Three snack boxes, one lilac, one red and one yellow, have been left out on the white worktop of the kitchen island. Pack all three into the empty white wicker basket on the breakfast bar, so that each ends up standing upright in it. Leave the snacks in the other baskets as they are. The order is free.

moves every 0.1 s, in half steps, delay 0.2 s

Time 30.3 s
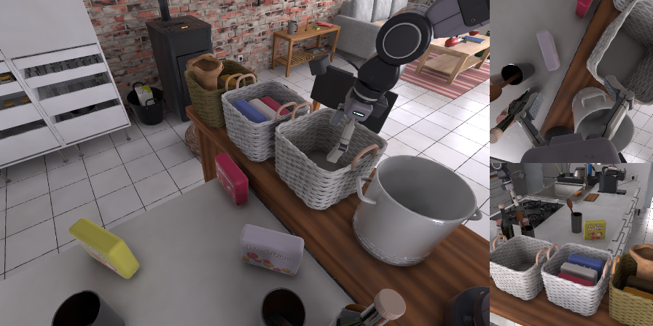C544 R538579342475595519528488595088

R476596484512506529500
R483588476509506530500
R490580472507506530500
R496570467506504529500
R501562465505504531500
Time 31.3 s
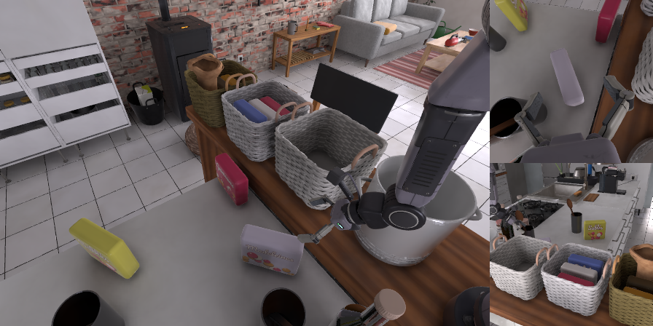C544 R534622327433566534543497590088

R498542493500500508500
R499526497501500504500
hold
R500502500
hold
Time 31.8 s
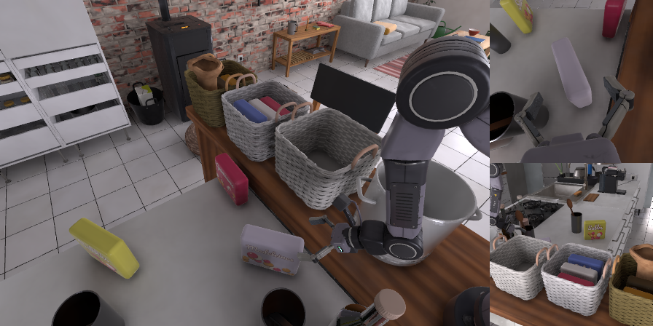C544 R534632324428560534543500590088

hold
R497510501
R497524501500498500500
R496538501
R495548503500498500500
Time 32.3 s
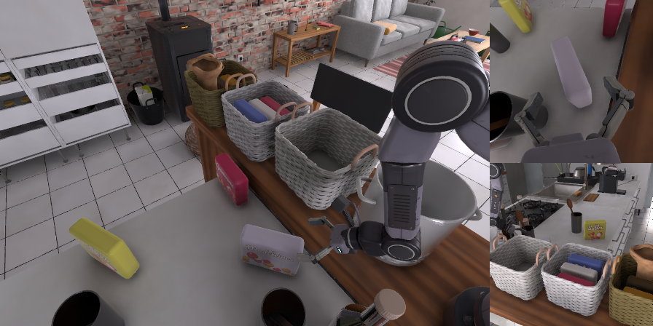C544 R534634324428560534542500591088

R495546503500496500500
R495538503
R497526501
hold
hold
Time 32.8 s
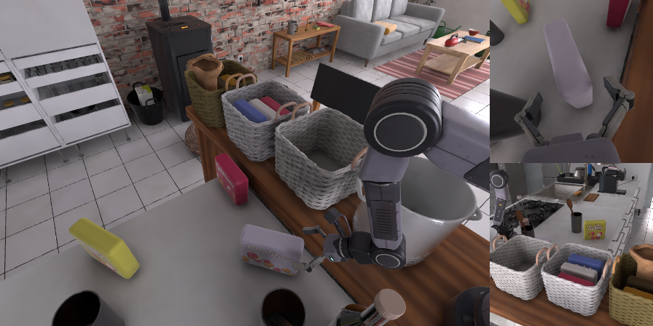C544 R532645325427560533541500591088

R500500500500500500460
R500500500500500500460
R500500500500500500460
R500500500500500500460
R500500500500500500461
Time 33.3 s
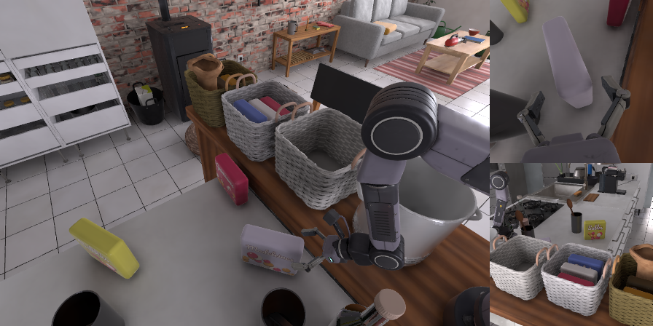C544 R532646325427560533541500591076

hold
hold
hold
hold
R491488503
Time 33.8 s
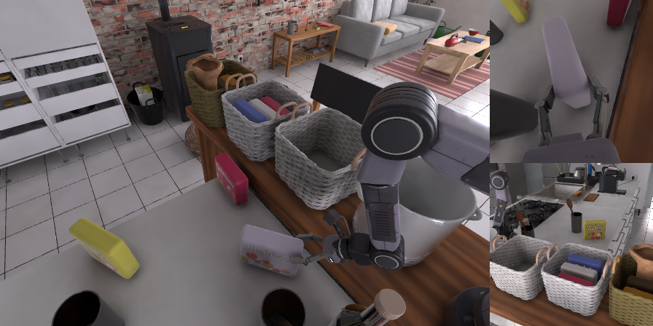C544 R532645325427560533541500591051

R478468510
R469456511
R469454511
R478466510
hold
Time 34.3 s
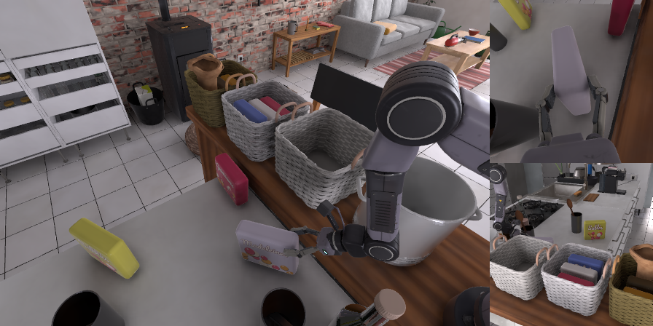C544 R527637327427561532541500591049

hold
R496498501501498503500
R479494502501494503500
R456490501499490502500
R432486497500486500500
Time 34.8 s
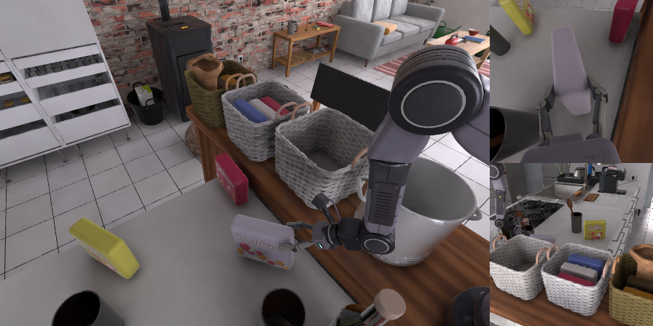C544 R523635328426560531539500592049

R413484489500482500500
R407486481499480502500
R405488474501480503500
R407494469502480501500
R408500465500480500500
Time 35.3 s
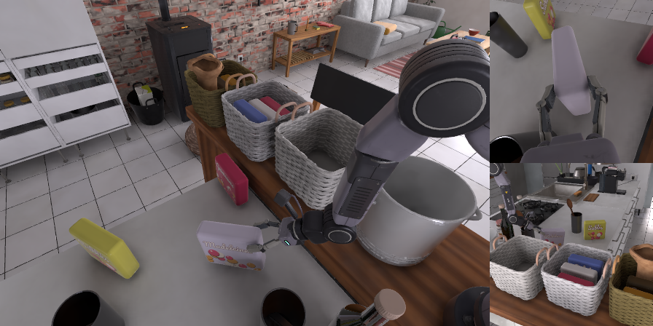C544 R500632324422560518523500597049

R410506461499480502500
R413512458499480502500
R419524458499480502500
R430532461501480503500
R451534470502486501500
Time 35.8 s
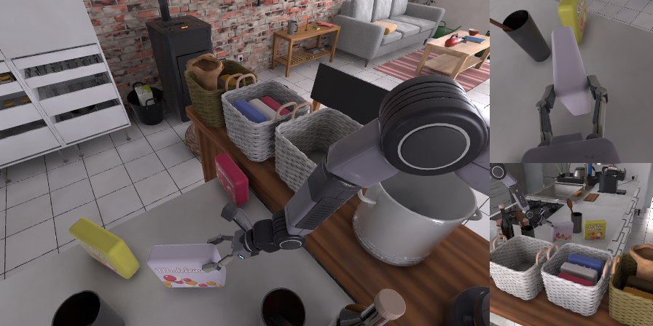C544 R475634313420560503503500600049

R467532479
R479532487
R488532490498500499510
R497522495499500497508
hold
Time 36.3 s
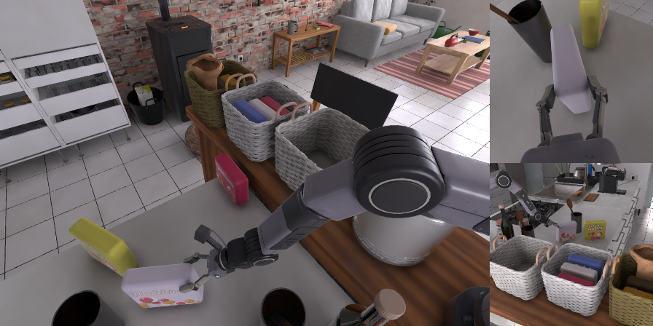C544 R466643307419559498497500600049

R500500500
hold
R496508501
R491514501500500500481
R494510500
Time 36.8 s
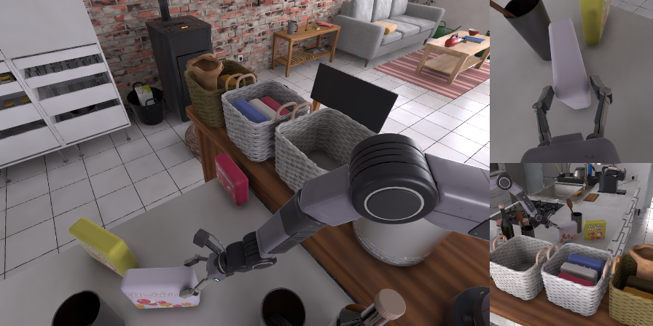C544 R466645307420560498497500600057

R498504499
hold
hold
hold
hold
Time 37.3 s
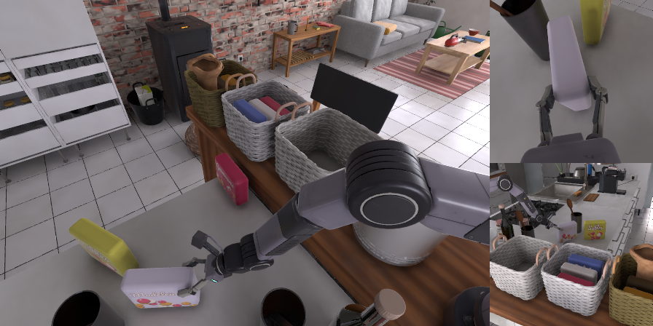C544 R465646307420560498497500600049

R498500499499500504500
R498498499499500510500
R498496499500500515500
R497496501499500516500
R496496501499500516500
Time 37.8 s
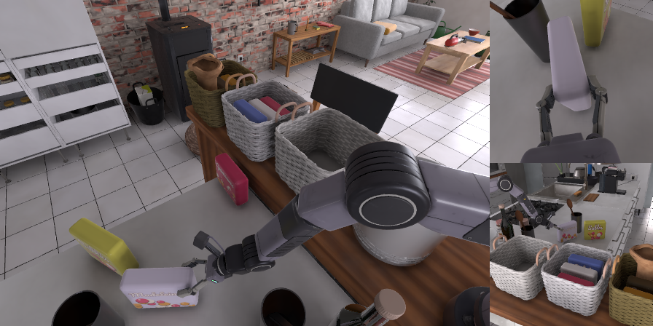C544 R465646307416555498497500600048

R496496501499500516500
R496494501500500515500
R496496501500500513500
R498498499
hold
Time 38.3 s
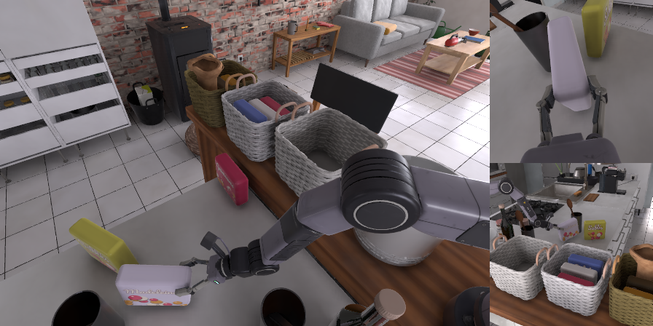C544 R464645307410543497497500600048

hold
R500498500499500502500
hold
hold
R481500494501506503500
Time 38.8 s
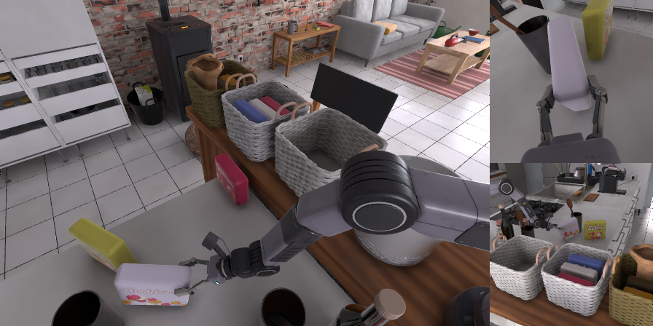C544 R464645307409542497497500600048

R459500489501512503500
R451498489501514503500
R451498491499514502500
R456498494499510502500
R461498498499508502500
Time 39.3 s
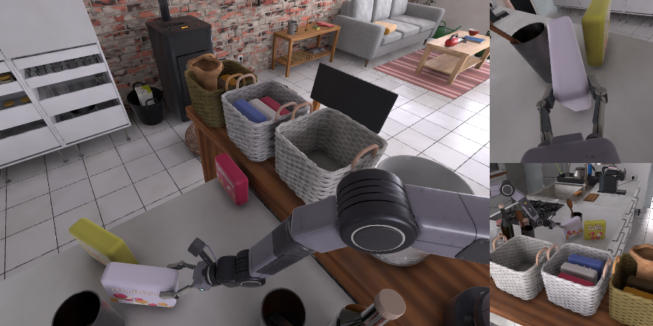C544 R454645305409541507507500600048

R462498501499506502500
R465500504500506500500
R470500507
R478500510501504503500
R485498522501504503500
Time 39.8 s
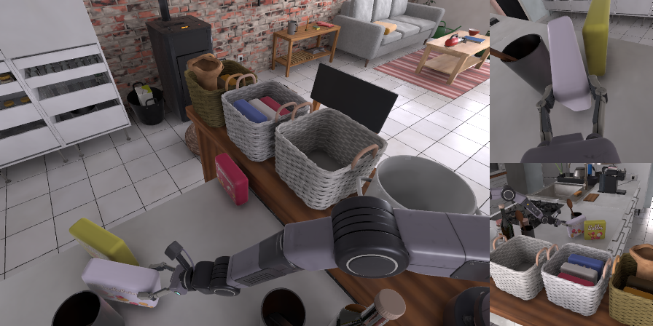C544 R444645305410541512513500599048

R490498532
R494498538
R495500536
R494500534500502500500
R495500530
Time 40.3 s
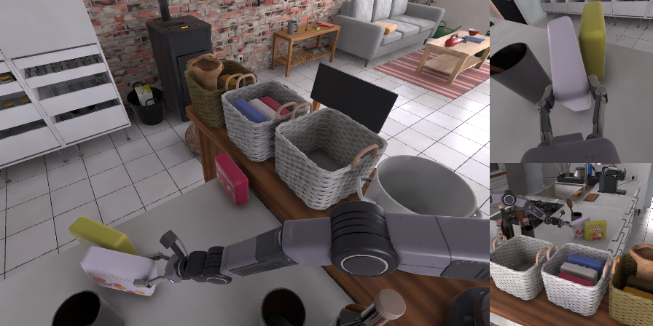C544 R441644314410540514515500599048

R494500527
R494498527501500503500
R495500523
R495498522499502502500
R500500525500506500500
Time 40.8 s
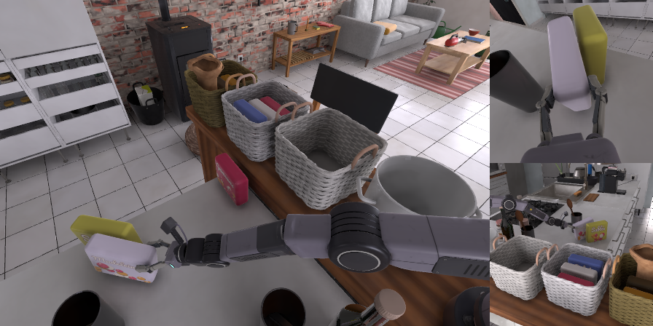C544 R439644321410540514515500599048

R507498532502508501500
R511500533501510503500
R513498531499510502500
R514500529500508500500
R515500526500508500500
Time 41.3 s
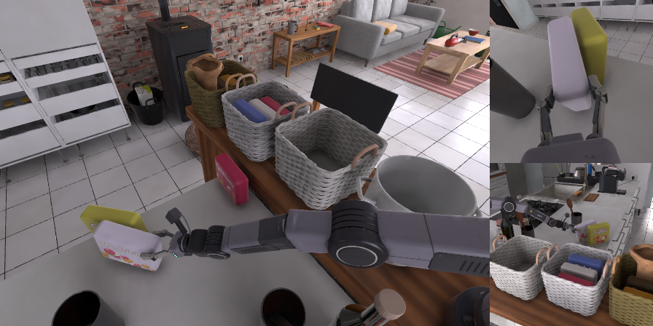C544 R441644329411540521523500597048

R512500508500506500500
R509498492500504500500
R508498482
R512500476500502500500
R518498476500504500500
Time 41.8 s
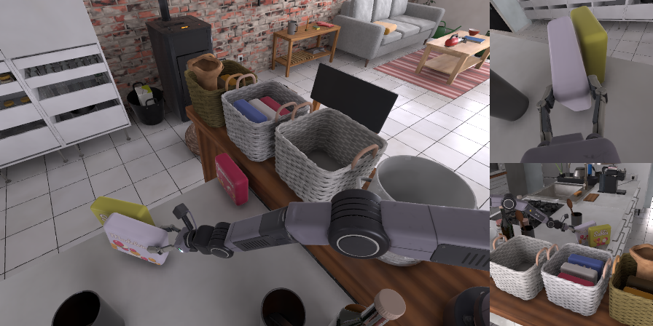C544 R445645330412540525527500596048

R526500477500504500500
R534500479501504503500
R542500480499504502500
R552498481500504500500
R562498484500506500500
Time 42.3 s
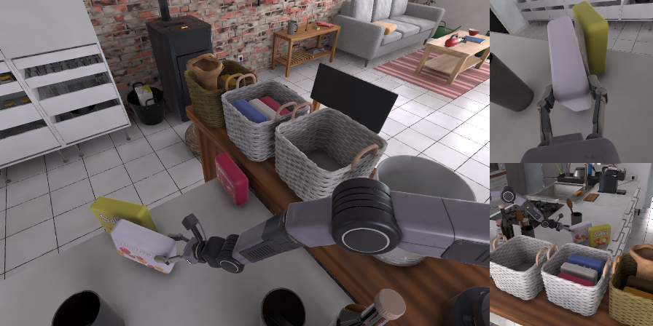C544 R453645324413540528531500595048

R569500488500506500500
R571500493500506500500
R561500507500506500500
R543500518
R520500515
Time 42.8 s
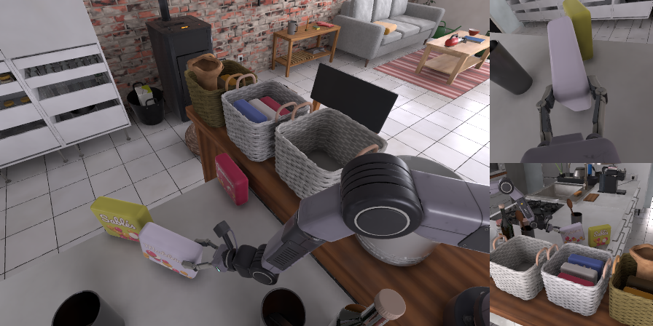C544 R471644322415541533536500593048

hold
hold
hold
R504500520501502503500
R509498545501504504500
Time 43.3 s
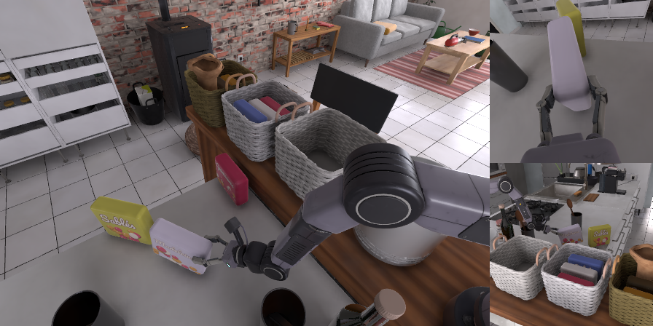C544 R473644324415541534537500593048

R511498566501504503500
R511498579
R500500582
R483500574
R469498559
